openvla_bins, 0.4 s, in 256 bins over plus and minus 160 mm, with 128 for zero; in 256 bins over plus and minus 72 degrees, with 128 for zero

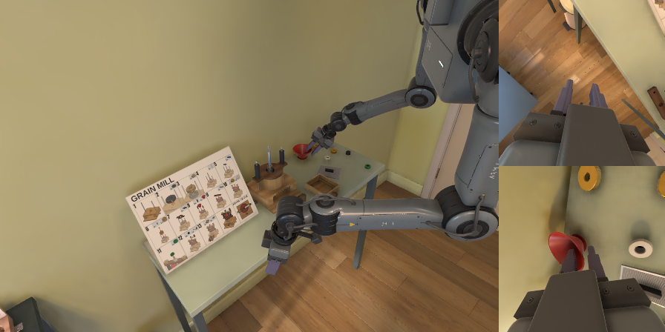R 296 -74 1503, -45 58 67, 82 57 6, 24. L 64 274 872, -17 76 62, 19 -60 78, 34. Base. Camera 908, -9 -80 -59

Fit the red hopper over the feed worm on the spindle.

128 128 127 129 129 128 1 128 128 128 128 128 128 93 128 128 128
